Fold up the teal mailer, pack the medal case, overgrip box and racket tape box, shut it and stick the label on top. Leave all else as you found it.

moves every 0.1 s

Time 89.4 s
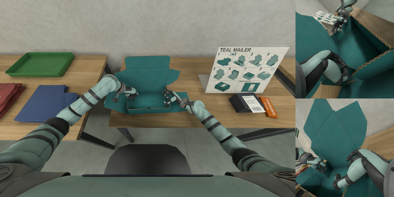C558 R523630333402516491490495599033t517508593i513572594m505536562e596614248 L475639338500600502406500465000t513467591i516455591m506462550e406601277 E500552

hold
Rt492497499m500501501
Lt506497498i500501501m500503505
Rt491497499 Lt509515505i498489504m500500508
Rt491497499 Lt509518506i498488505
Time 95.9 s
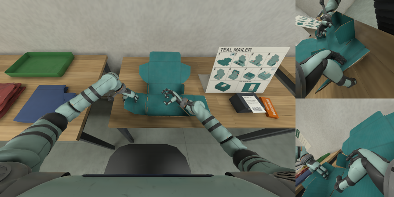C558 R523629332402515491490494599035t513507593i513572594m505537563e596614246 L471640332485599498402485489056t513494603i518426605m503426606e405597280 E500552

L500500499
hold
hold
hold
R500498498
hold
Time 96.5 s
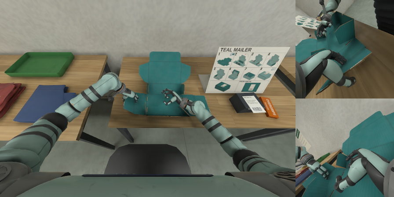C558 R523629331402515491490494599035t513507593i513572594m505537563e597614246 L471641332485599498402485490053t514492603i518426605m503426606e405597280 E500552

hold
hold
R503481499t500495506i500505506 L498485499t499510501i495499493m501532479
R507464500501499498500t500492510i500511511 L497470499m502537457
R510467500504494494500t500485509i500512509 L495463499i496499493
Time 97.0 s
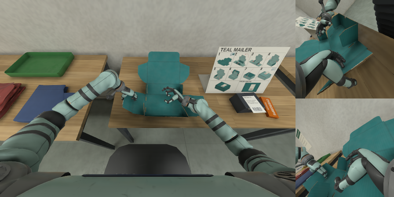C558 R524621331402516490489494599043t513502599i512579601m505537563e602610247 L470634332485599498402485490046t513499604i515427601m505454587e403594281 E500552

R511478500506490490500t502487504i501508503 L493460499i498501494
R510485501507489488500t501493501i501505499e517477521 L488457500t500493501i499505501
R509490502507489488500t500497500e513479520 L483456500500500499500t501479499i501514500m500500497
R508494501507488488500 L478463501501500494500t500498496i500500498m500501499
R507495500508488488500t499499500 L476473501501500488500t500502493
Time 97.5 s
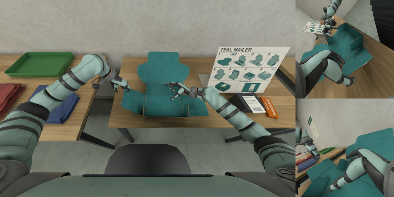C558 R530615332411539474467486593060t513490603i513589604m505537563e611598257 L463613332488599499401488489027t513489604i513435597m505463562e394582283 E500552

R507495501508489487500 L478484501501500484500t499507493e486508480
R507496501507489487500 L482493502502499482500t500501493
R507497501507488487500 L485498503502499481500t500495498i500504499
R508497500507488487500 L486500503502500481500t501487500i501513498m500500498
R507498500507489488500 L486501502502500482500t500499498i500499500m500499500
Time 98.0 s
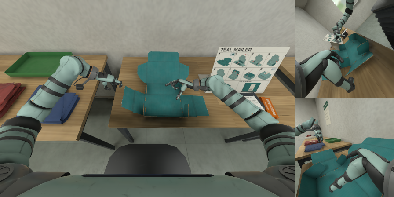C558 R535615332431563464444485581061t512490603i513589604m505537563e614590265 L455609334522598502403522489029t513491596i513433594m505464562e389589271 E500552

R506498501507489488500 L487501502502499483500t500503497m500500501
R506498500508489488500 L492500501501499489500m500500501
R505499500508489488500
R505501501508488488500
R504503501509488488500
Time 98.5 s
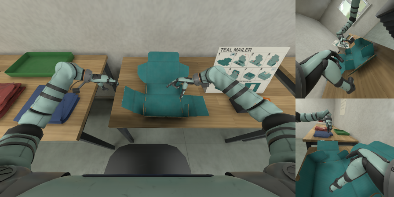C558 R539616333455581462425489565061t512490603i513589604m505537563e613583272 L451609335537593504408538489035t513493593i513428594m505464562e389593267 E500552

R502504501509489489500 L500498499
R501505501510489490500
R499508501511489490500
R497511501511489491500
R495514502512489492500
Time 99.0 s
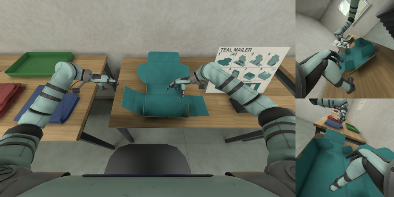C558 R540621334479594473411494546061t512490603i513589604m505537563e611582277 L451609335537593504408537488035t513493593i513428594m505464562e389593267 E500552

R494516503513489492500
R494517502513489493500
R494517502512489493500
R494517502512489492500
R494515502512490493500
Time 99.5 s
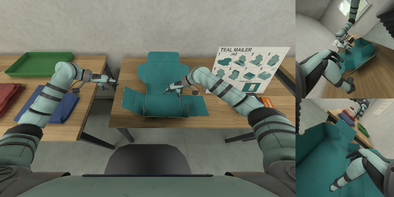C558 R537631337497600493403499525061t512490603i513589604m505537563e606586279 L451609335537593504408537488035t513493593i513428594m505464562e389593267 E500552

R496508501508494496500
hold
R500499498
R501499498500500500500
hold
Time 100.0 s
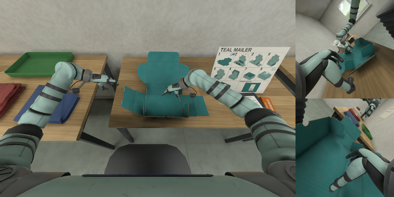C558 R536634337501600500402501519061t512490603i513589604m505537563e604588279 L451609335537593504408537488035t513493593i513428594m505464562e389593267 E500552

hold
L501498498
L501498497
hold
hold
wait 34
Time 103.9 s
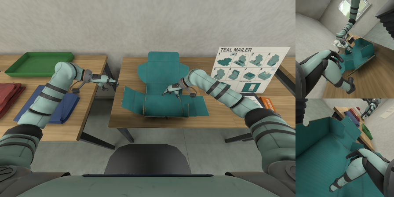C558 R536634337501600500402501520061t512490603i513589604m505537563e605588278 L452609334537593504408537488035t513493593i513428594m505464562e389593266 E500552

R497508499 L497499499t500497497i500503497
R494517498 L493500499501500499500t500495500i500505499m500500499
R493520498 L492501499t500499499i500501498m499500500
R493519498 L492501498500500499500t500496499i500503499m500500499
R496516498 L492501498t500491498i501508498m500500498
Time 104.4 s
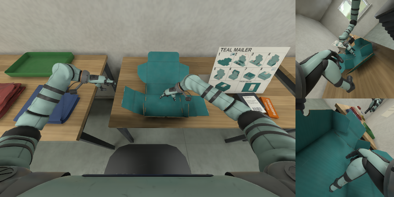C558 R533644337501600500402501519061t512490603i513589604m505537563e601592278 L448610334539592505409539489029t513489592i513432592m505464562e388593265 E500552

R499512498 L492501499500500499500t500499500i500501500m501500500
R501509499 L493500499t500502499i500498500m500500501
R501506500 L493500499
R500504499 L492501499500500499500t500503499
R498504499 L492501499
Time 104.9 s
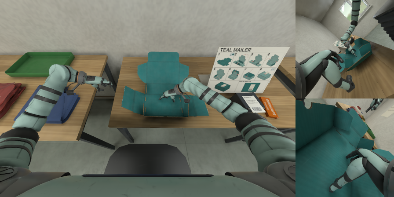C558 R533647337500600500402500520062t512489603i513589603m505537563e599594278 L443611334541591505409541489029t513489591i513432592m505464562e387593264 E500552

R488504500 L492501499
R477504501t501501500 L492501500500500499500
R472504501500499499500t501502501 L492501500
R471504501i501500500 L492501500
R471504500t501503501 L491501499500500499500
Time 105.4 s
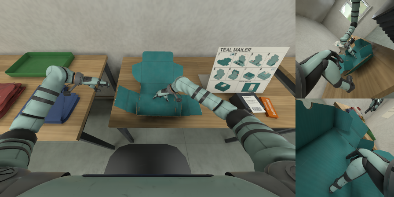C558 R520647339500600501402499519062t513487602i512588604m505537563e592596282 L439612334542591505410542489029t513490591i513432592m505463562e386593263 E500552

R471504500499499498500 L491501499
R470504500t501504501 L492501499
R473504500i502499500 L492501500500500499500
R483505499t501504502i503498501 L492501500
R494506499i503496501 L493501499
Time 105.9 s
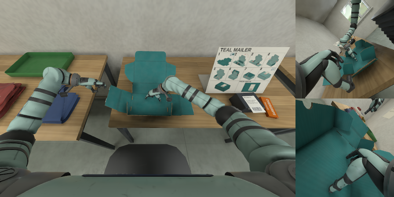C558 R508647339500600500402500518063t513488602i512589603m505537563e583597286 L435613334543590505411544489029t513490591i513432592m505463562e385593261 E500552

R499507499t500505502i502495502 L496500499501500500500
R500509498t500506502i502493502
Ri502492503
Rt500507502i503490503
Ri503489503
Ri503488503
Rt500508502i503487503
Rt500509503i503487503
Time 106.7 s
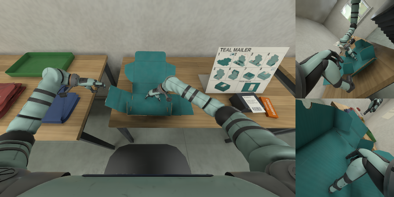C558 R508647340499600501402499518062t513487602i512587604m505537563e583597286 L434613334543590506411544489029t513490591i513432592m505463562e385593261 E500552

L500499501
Rt500510503i503487503
hold
hold
Rt499511503
hold
hold
Rt500511503i504487503
Rt500512503
hold
Rt499512503
hold
Rt499512503
hold
hold
Rt499512503
hold
Rt499513503
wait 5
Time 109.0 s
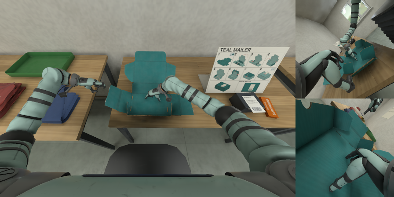C558 R508647340499600500402499519060t513489603i513587604m505537563e583597287 L434613334543590506411544489029t513490591i513432592m505463562e385593262 E500552

hold
hold
hold
Rt499512503
hold
Rt499511502
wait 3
Rt499510502
Rt499508502
Rt499507501
hold
hold
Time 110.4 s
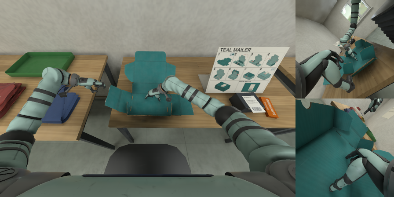C558 R508647340499600500402499519059t513490603i513587604m505537563e583597287 L434613334543590506411544489029t513490591i513432592m505463562e385593262 E500552

Rt499506501 L503517503500500497500
L508534506500500494500
Rt499505500 L517535505501500491500
Rt499504500 L527527503502500490500
Rt499504500 L535507501501500492500
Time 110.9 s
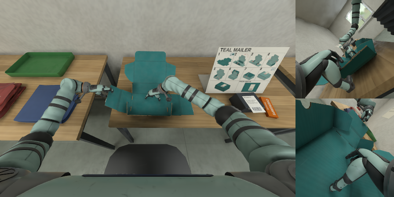C558 R508647340500600500402499519060t513490602i513587604m505537563e583597287 L443628336556583506418556490029t513490591i513432592m505463562e394602262 E500552

Rt499505501 L540487499501500494500
Rt499505501 L541476498501500495500
L541473499501500495500
L542476499501500496500
L545481499500500497500
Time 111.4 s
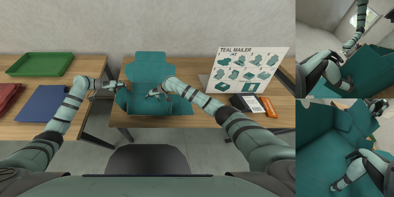C558 R508647340499600500402499519060t513490602i513587604m505537563e583597287 L467616336562578507423563491030t513490591i513432592m505463562e401606264 E500552

L548490499e523510508
Rt500505501 L548499499500499500500
L545507499500499501500
L535511499500500501500t500498500
L502505500500500499500m500503498
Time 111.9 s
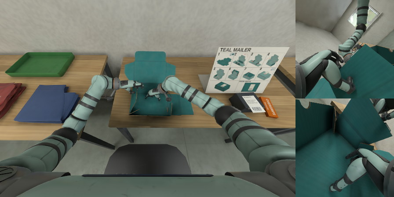C558 R508647340499600500402499519060t512490603i513587604m505537563e582597287 L487616335561579507422561491031t513491591i513432592m505462564e412610269 E500552

L468497501500500496500t500496500m501504497
L452494501500500496500t500498500m500501499
L449498501500500497500t500499500
L449503501500500498500t500501500
Ri503487503 L450506502500500498500
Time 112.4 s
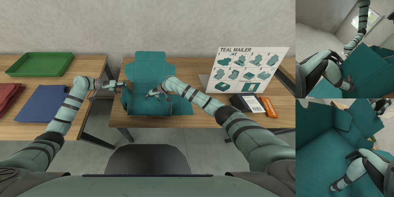C558 R508647340499600500402499519059t513490603i513587604m505537563e583597287 L462616336565575508425566491028t513489591i513432592m505464562e402607264 E500552

L450506502m500500501
L452503501500500502500
L459495501499500507500
L470486502498500511500
L489479503498501514500
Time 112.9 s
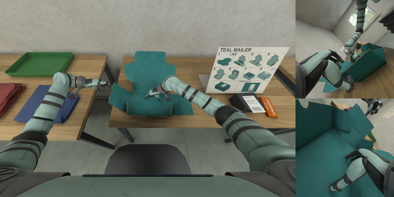C558 R508647340499600500402499519059t513490603i513587604m505537563e583597287 L441613337557582507419557490029t513490591i513432592m505464563e391599263 E500552

L508476504498501516500
L523482511498501517500
L531490519498502517500
L537496525499503517500
L540501528499503517500
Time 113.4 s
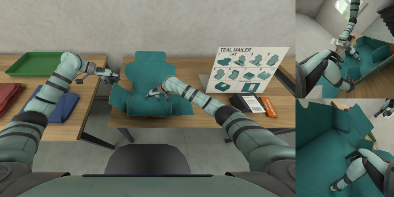C558 R508647340499600500402499519059t513490603i513587604m505537563e583597287 L455608346528596502404528493029t513490591i513432592m505464563e393588278 E500552

Ri502487503 L541509526499502517500
L540517523499501516500
L537525519499501515500
L532529515500500513500
L520519508501500508500
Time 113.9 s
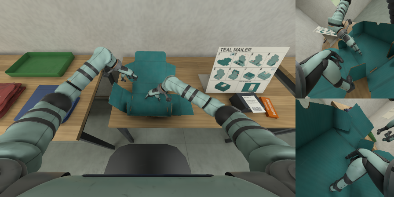C558 R508647339499600500402499518059t513490603i513587604m505537563e582597286 L473620356501600499400501494029t513490591i513432592m505464563e412584295 E500552

L507507502501500503500
L501501500
Rt501504501
hold
hold
Rt501505501
hold
hold
Ri503487503
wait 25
Rt502504501
hold
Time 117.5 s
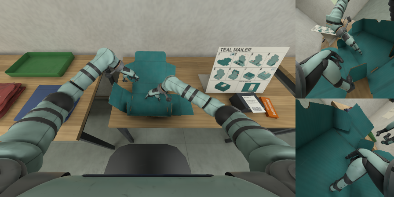C558 R508647339500600500402499518059t513490603i513587604m505537563e583597287 L474621356500600500400500494029t513490591i513432592m505464563e414584295 E500552

L500504500t501494500i501505500
L500513500
Rt501504500 L500519499i500505500
L500522499i500505500
L500517500t500498500i500505500
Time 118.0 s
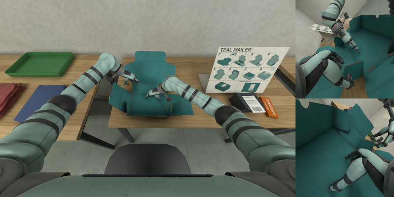C558 R508647339499600500402499518059t513490602i513587604m505537563e583597286 L474628356500600500400500494021t514484591i514438592m505464563e416587294 E500552

Rt502505501 L500508500i501505500
Lt500498500i501505500
Lt501497499i501505500
Lt500496499i500505500
Lt500496500i500505500
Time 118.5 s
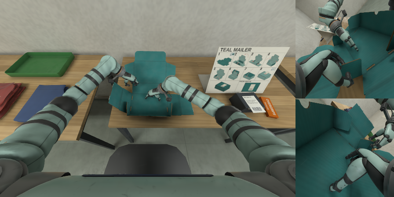C558 R508647339499600500402499518059t513490602i513587604m505537563e583597286 L474631356500600500400500494013t514480590i515445592m505464563e416588294 E500552

Lt500496500i500505500
Li501505500
Lt501496500i501505500
Rt501505501 Lt501496500i501505500
Lt500496500i500505500
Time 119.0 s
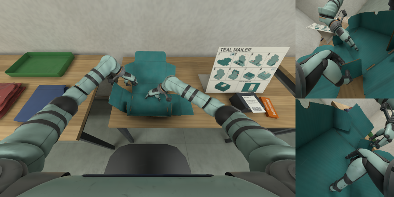C558 R508647339499600500402499518059t513490602i513587604m505537563e583597286 L474631356500600500400500494004t515475591i516453592m505464563e416588294 E500552

Lt500496500i500505500
Lt500497500i500504499
Lt500496500
Lt500495499
Lt500498499i500502499
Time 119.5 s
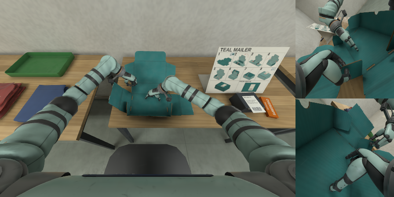C558 R508647339499600500402499518059t513490602i513587604m505537563e583597286 L474631356500600500400500494000t515470591i516457592m505464563e416588294 E500552

L499500494500499500500t501492495i502509494m500500498e499506495
L498502483500497500500t502486491i503515489m500500497e490511488
L499504476500495500500t503483489i504517487
L501507473499494500500i504516487m500500497
L503511474499491500500t503482489i504517486m500500497
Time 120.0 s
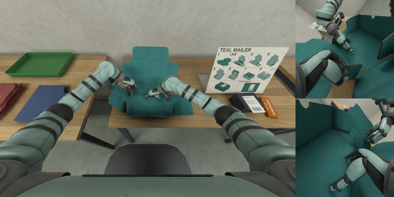C558 R508647340499600500402499518059t513490602i513587604m505537563e583597287 L474632347500600500401500487000t514469590i516458592m505464560e410593287 E500552

L508514477499487500500
L509515482499486500500m500500497
L506513489500490500500
L503511494499495500500t504482488m500500498
L501510497
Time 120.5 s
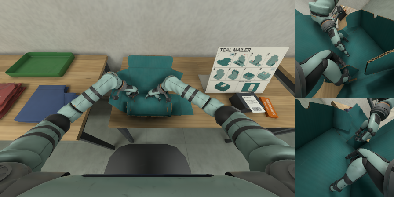C558 R508647340500600500402499518059t513490602i513587604m505537563e582597287 L477638339500600501405500469000t514469591i516458592m505463553e407599280 E500552

L500509500
hold
Li504516487m500500501
Rt502505501
hold
hold
hold
hold
Rt503504501
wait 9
Ri504487503
hold
hold
hold
Rt503504501
hold
hold
hold
Rt503504500
hold
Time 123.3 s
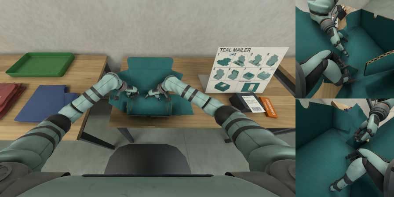C558 R508647340500600501402499518059t513490603i513587604m505537563e582597287 L477638340500600501405500468000t514470590i516458591m506462552e407600280 E500552

R502505498499500499500t501506503i501487503
R504485497496504500500t501511499i500486494
R506463496492508501500t500512496i499486490
R507452496491510503500t500511492i499498492
R508456495491510506500t500506495i499501494
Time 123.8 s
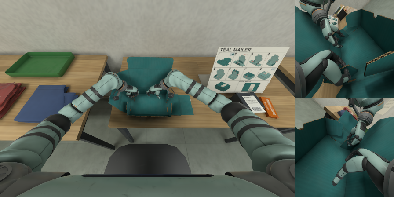C558 R510634338496600492404499529036t516505603i513572597m505537563e588591288 L477638339500600500405500468000t514470590i516458591m506462552e407600279 E500552

R508468495491510509500t497500492i500500497
R507481494491510511500t498496490i500499497
R507488494491510513500t498495492
R507492494491510514500t499498498i500499500
R507495494492510514500t500508500i501491499m500500498
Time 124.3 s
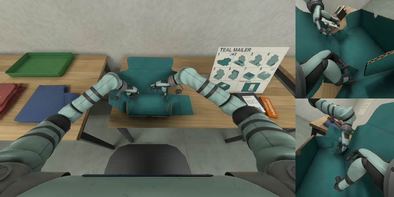C558 R513623334473594479413485547037t513505596i513572594m505537563e597592282 L477638339500600500405500468000t514470590i516458591m506462552e407600279 E500552

R507496494492510514500t500502497i500501500m500500499
R507497494492510514500t500500497i500502500
R506497493492510513500m500500501
R506497493492510513500
R506498493493510514500
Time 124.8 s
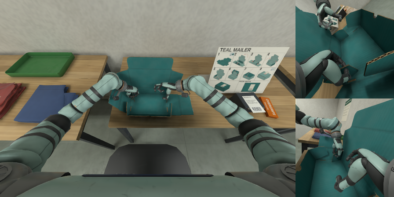C558 R516621331445580474430473566034t513507594i513571594m505537562e602598271 L477638339500600500405500468000t514470590i516458591m506462552e407600279 E500552

R505499493493509514500
R505499494492509514500
R506498494492510514500
R506498493493510514500
R505499492493510514500
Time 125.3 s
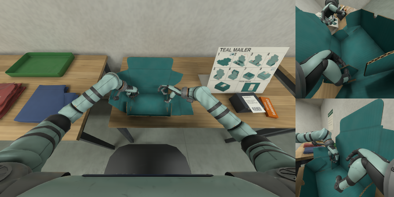C558 R519619327422558477452467581035t513507594i513571594m505537562e603605258 L477638339500600500405500468000t514470590i516458591m506462552e407600279 E500552

R505499493493510514500
R505498493493510514500
R504499493492510514500
R504499492492509514500
R505500492493509513500
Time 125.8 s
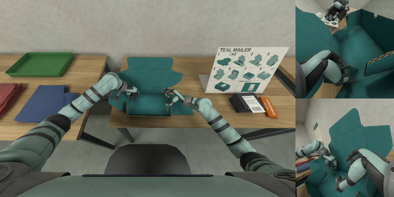C558 R522618323406533487477470593035t513507594i513571594m505537562e600612243 L477638339500600500405500468000t514470590i516458591m506462552e407600280 E500552

R504503493493510513500
R503506494493509513500
R502514496495506509500
R501519500497503504500
R500515508496501501500
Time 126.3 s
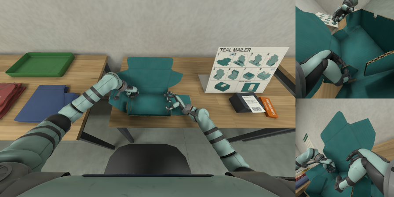C558 R524623321401514497494477597035t513507594i513571594m505537562e592618232 L477638340500600500405500468000t514470590i516458591m506462552e407600280 E500552

R500509515494500499500
R500507517493500499500t500500499
R500508516492500499500
R500508516493500499500
R500508515494500499500
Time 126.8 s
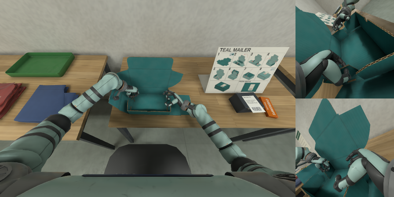C558 R524628330401515495494491599035t515507593i513571594m505537562e594617241 L477638340500600500405500468000t514470590i516458591m506462552e407600280 E500552

R499507509496500500500
R499506504t498499500
R500507501
R500508500
Rt497499501
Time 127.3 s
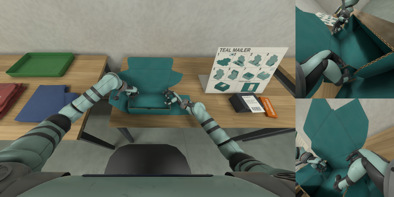C558 R524630333401516495494493600034t515507593i513571594m504536562e593617245 L477639340500600500405500468000t514470590i516458591m506462552e408600280 E500552

hold
Rt496499500m501501501
hold
Rt496499499 Lt507500500i500502501m500502506
Lt510510504i498488506m500500508
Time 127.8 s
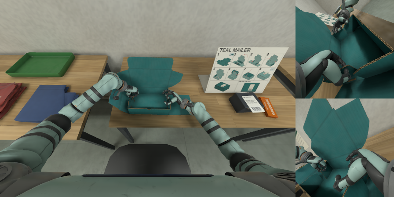C558 R524630333402517495494493600034t515507594i513571594m505536562e594616245 L477638340500600500405500469000t515470590i516459591m506462552e408600280 E500552

Rt495498499 Lt510513505i497487506
L500507500t510513505i497486506m500499509
Rm501501502 Lt505505502i498486504m499499509
Lt495508505i499485503m499498509
Rm501502502 Lt490511506i501487503m499497509
